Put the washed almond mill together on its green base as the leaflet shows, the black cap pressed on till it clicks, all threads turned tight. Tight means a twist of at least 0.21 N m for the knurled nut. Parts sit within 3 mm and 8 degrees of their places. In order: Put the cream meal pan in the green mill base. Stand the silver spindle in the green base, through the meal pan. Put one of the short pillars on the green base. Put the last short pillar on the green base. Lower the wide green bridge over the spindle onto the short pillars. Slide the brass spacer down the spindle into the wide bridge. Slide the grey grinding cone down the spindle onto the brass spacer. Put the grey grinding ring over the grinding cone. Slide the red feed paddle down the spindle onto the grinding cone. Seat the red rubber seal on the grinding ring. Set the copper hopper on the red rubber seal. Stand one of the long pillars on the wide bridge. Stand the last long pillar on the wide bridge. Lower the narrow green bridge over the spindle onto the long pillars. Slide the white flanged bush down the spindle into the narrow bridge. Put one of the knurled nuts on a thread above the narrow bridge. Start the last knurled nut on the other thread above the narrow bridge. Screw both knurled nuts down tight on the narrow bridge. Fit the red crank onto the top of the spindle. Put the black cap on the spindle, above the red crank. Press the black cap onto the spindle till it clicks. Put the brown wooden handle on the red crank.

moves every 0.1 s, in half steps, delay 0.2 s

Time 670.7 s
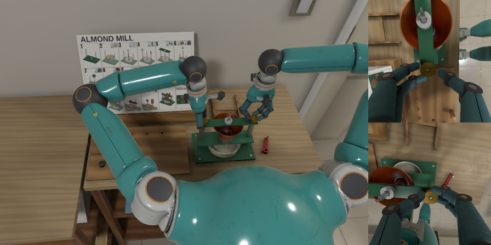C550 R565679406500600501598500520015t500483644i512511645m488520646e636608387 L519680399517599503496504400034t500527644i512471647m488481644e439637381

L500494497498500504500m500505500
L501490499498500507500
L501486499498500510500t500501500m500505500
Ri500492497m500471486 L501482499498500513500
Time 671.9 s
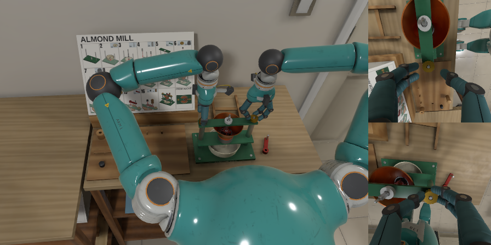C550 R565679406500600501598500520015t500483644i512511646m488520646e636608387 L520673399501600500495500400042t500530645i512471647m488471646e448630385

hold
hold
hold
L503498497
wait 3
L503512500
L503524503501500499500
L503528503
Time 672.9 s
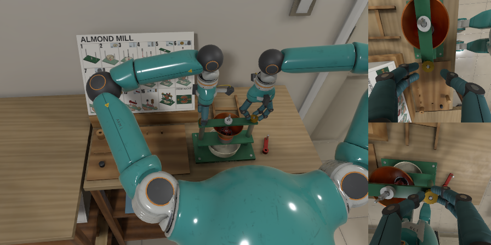C550 R565679406500600501598500520015t500483644i512511646m488520646e636608387 L520673399501600500495500400042t500530645i512471647m488471646e448630385

L503526500501500499500
hold
L500504497
hold
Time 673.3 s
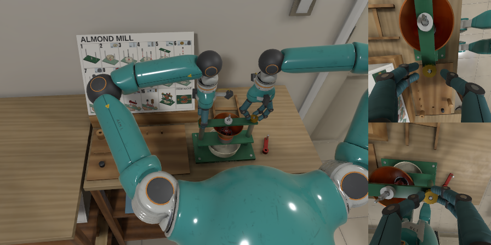C550 R565679406500600501598500520015t500483644i512511646m488520646e636608387 L521679400502600501495501400042t500530645i512471647m488471646e448633386

hold
Lt500497500i500504500m500504500
Lt500496500i500505500
Lt500496500i500505500m500504500
Lt500496500i500505500m500504500
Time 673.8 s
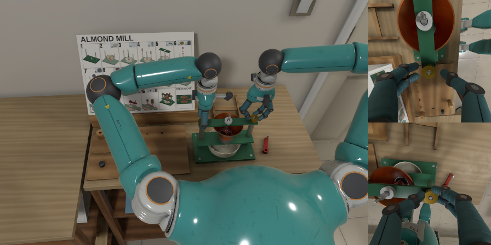C550 R565679406500600501598500520015t500483644i512511646m488520646e636608387 L521679400502600501495501400041t500530645i512471647m488472646e447634386

Lt500496500i500505500m500504500
Lt500496500i500505500m500504500
Lt500496500i500505500m500504500
Lt500496500i500505500m500504500
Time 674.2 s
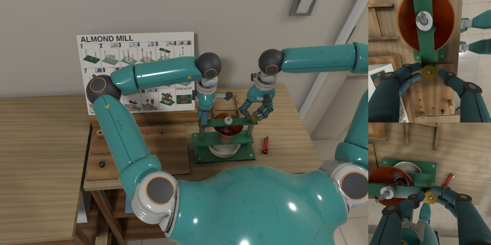C550 R565679406500600501598500520015t500483644i512511646m488520646e636608387 L521679400502600501495501400031t500525645i512477647m488477646e447633386

Lt500496500i500501500m500504500
Lt500501500m500504500
Rm500470485 Lm500504500
Lt500495498i500506498m500503499
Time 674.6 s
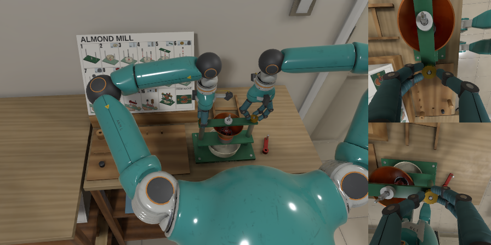C550 R565679406500600501598500520015t500483644i512511646m488520646e636608387 L521679400502600501495501400023t500521645i512480647m488481646e447633386

Lt500483494i500514495m500511496
Lt500477490i500518493m500516493
L503500497500506500500t500479492m500515494
L501498499500528500500t500479491i500518493m500515494
L501498499500546500500t500478490i500519493m500517493
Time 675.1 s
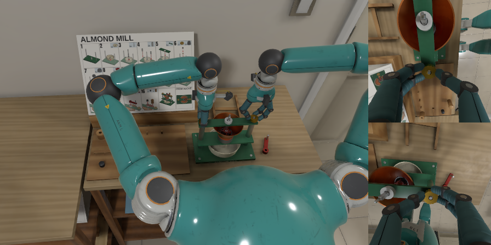C550 R565679406500600501598500520015t500483644i512511646m488520646e636608387 L521679400502600501495501400019t500519644i512482646m488484646e447634386

L501498499500536500500t500476488i500521492m500519492
Lt500473486i500523490m500520491
Lm500520491
L504498499
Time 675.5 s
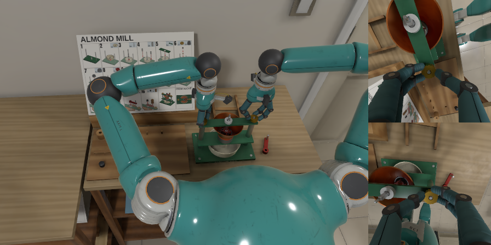C550 R565679406500600501598500520015t500483644i512511646m488520646e636608387 L520679400502600500472501404018t500518644i512482646m488485646e447635386

L504498499500508500500
L503498500500540500500
L503498500500568500500e504510504
L504498499500554500500
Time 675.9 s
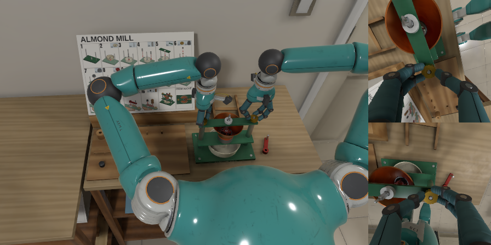C550 R565679406500600501598500520015t500483644i512511646m488520646e636608387 L520679400502600500467501406018t500518644i512482646m488485645e448635386

L506498497500524500500
Li500526489m500515493
hold
L509498495500508500500
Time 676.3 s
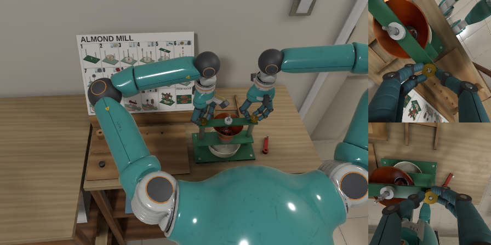C550 R565679406500600500598500520015t500483644i512511646m488520646e636608387 L520679400502600500441501420016t500518644i512481646m488488645e448637387

L509498495500540500500
L509498495499568499500
L509498492499552499500t500473486m500511494e506504503
L510498490500522500500i500527488m500509496
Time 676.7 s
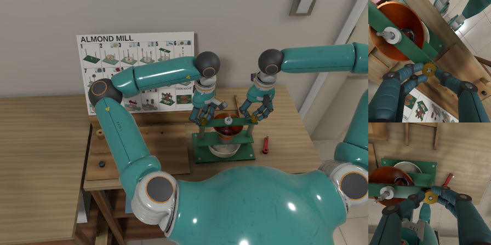C550 R565679406500600500598500520015t500483644i512511646m488520646e636608387 L520679401502600500427501432015t500518644i512481646m488490644e448638387

hold
Ri500493497
Lt500480491i500522492m500505498
Lt500493497i500508498m500502499
Lt500501500i500499500m500499500
Lt500502500i500498500m500498500
Lt500503500i500497500m500496500
Lt500503500i500496500m500494500
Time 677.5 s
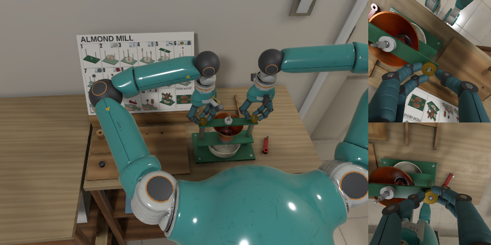C550 R565679406500600500598500520015t500483644i512511646m488520646e636608387 L520679401502600500417501444017t500519644i512479647m488492644e448639387

Lt500511501i500492500m500480502
Lt500509501i500494500m500475503
Lt500506501m500475503
Lm500490501
L499498499m500500501
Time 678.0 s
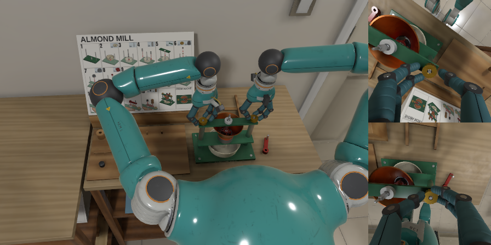C550 R565679406500600501598500520015t500483644i512511646m488520646e636608387 L521679400502600499416501445036t500528645i512472647m488478645e448639388

L500486497499500501500m500505500
L501476499500500503500m500504500
L501470499t500501500
L501472499500500503500e503472494
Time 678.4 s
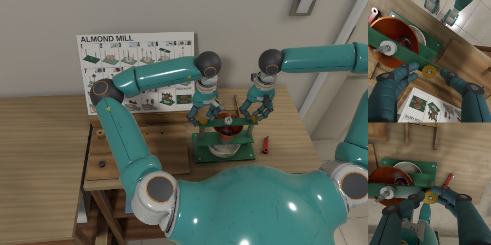C550 R565679406500600501598500520015t500483644i512511646m488520646e636608387 L521678400502600499416501445043t500530645i512471647m488469647e449638388

L501482499
hold
hold
L502512496503500497500
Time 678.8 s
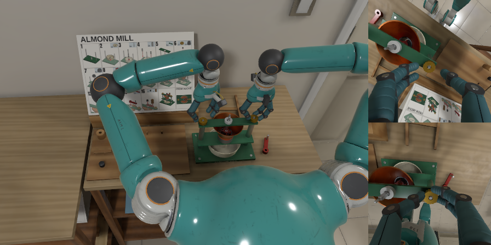C550 R565679406500600501598500520015t500483644i512511646m488520646e636608387 L521673400500600499416499445043t500530645i512471647m488471647e450633387

L502524496504500496500
L500528497
L500526497501500499500
Ri500494498m500469484 L501516499
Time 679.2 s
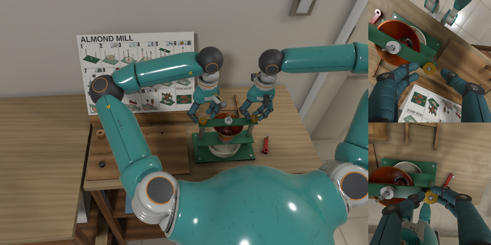C550 R565679406500600501598500520015t500483644i512511646m488520646e636608387 L521676400501600501416501445043t500530645i512471647m488471647e449635387

hold
hold
Lt500496500i500505500m500504500
Lt500495500i500506500m500505500
Lm500505500
